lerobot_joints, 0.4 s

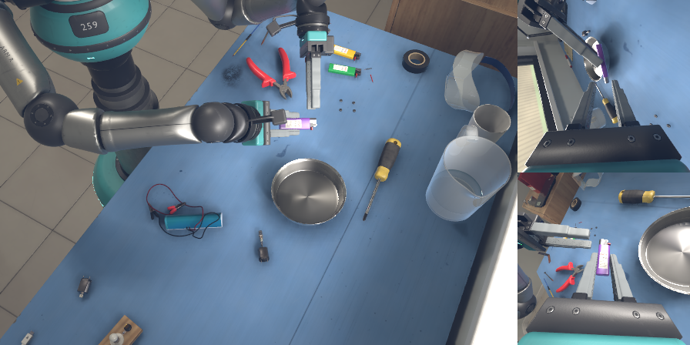R joints 68 -13 -82 66 -84 51 5, 304 339 95, -26 74 -63, 79 -22 -57, 23. L joints -23 17 65 129 78 -89 57, 273 393 106, 79 -22 -57, -57 5 -82, 30. Torso joints 147. Camera 844 114 885, -49 14 -86, 28 96 -1
{"right_j1.pos": 67.5, "right_j2.pos": -13.2, "right_j3.pos": -81.7, "right_j4.pos": 66.3, "right_j5.pos": -83.6, "right_j6.pos": 51.1, "right_j7.pos": 4.9, "right_grip.pos": 28, "left_j1.pos": -22.6, "left_j2.pos": 17.5, "left_j3.pos": 65.2, "left_j4.pos": 129.3, "left_j5.pos": 78.1, "left_j6.pos": -88.6, "left_j7.pos": 57.2, "left_grip.pos": 38, "t1.pos": 147.0}

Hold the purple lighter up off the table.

{"right_j1.pos": 67.5, "right_j2.pos": -13.2, "right_j3.pos": -81.8, "right_j4.pos": 66.4, "right_j5.pos": -83.6, "right_j6.pos": 51.1, "right_j7.pos": 4.9, "right_grip.pos": 0, "left_j1.pos": -21.8, "left_j2.pos": 16.5, "left_j3.pos": 63.9, "left_j4.pos": 128.2, "left_j5.pos": 76.7, "left_j6.pos": -87.9, "left_j7.pos": 60.1, "left_grip.pos": 38, "t1.pos": 147.0}
